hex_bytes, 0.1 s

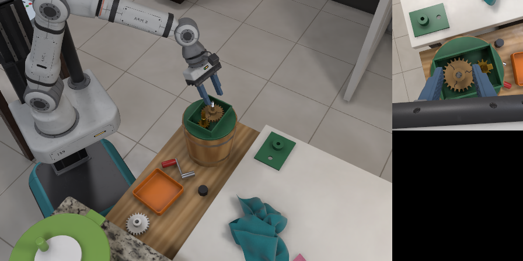R 32 1038 914, 34 88 -33, -69 0 -72, 44. Camera 1306, -2 80 60, 100 2 0

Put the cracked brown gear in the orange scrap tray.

7B57FF88880080080098A
